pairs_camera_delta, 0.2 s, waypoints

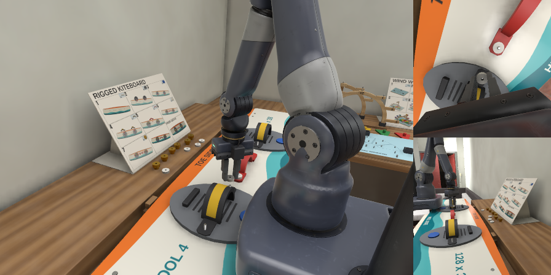R 70 113 743, -3 91 42, 94 -11 31, 24. Base. Camera 477, 3 -91 -42

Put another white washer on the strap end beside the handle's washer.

position x=+0 y=+4 z=-3 rotation rx=-0.3 ry=-0.2 rz=-0.4 grip=-23 | base forward=+0 left=+0 turn_left=+0.0
